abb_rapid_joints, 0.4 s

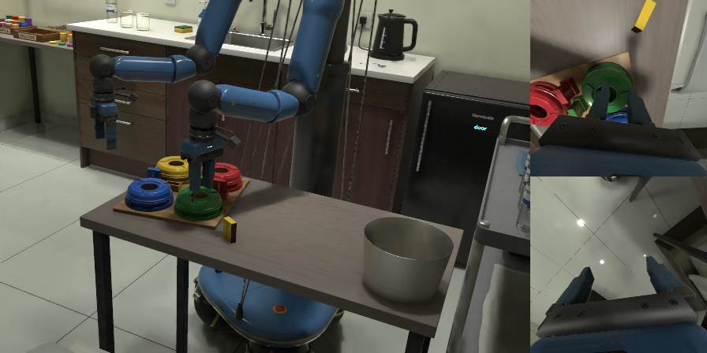R joints 0 17 79 0 -96 0, 539 -214 67, 0 0 -100, 0 100 0, 94. L joints 9 6 99 0 -105 -83, 466 275 98, 0 -1 -100, 96 28 0, 32. Torso joints 729. Base. Camera 1059 1383 653, -53 -75 -38, -83 55 7
T_ROB_R: MoveAbsJ [-0.2,16.7,79.0,0.0,-95.6,0.1], vmax, fine, tool0;
T_ROB_R: g_MoveTo 94.0;
T_ROB_L: MoveAbsJ [9.0,6.0,98.8,0.3,-105.0,-82.9], vmax, fine, tool0;
T_ROB_L: g_MoveTo 32.4;
Set_torso [728.7];
Set_base [0.0,0.0,0.0];

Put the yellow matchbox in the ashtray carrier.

T_ROB_L: MoveAbsJ [22.9,8.2,95.4,0.0,-103.7,-108.4], vmax, fine, tool0;
Set_base [0.0,0.1,0.0];
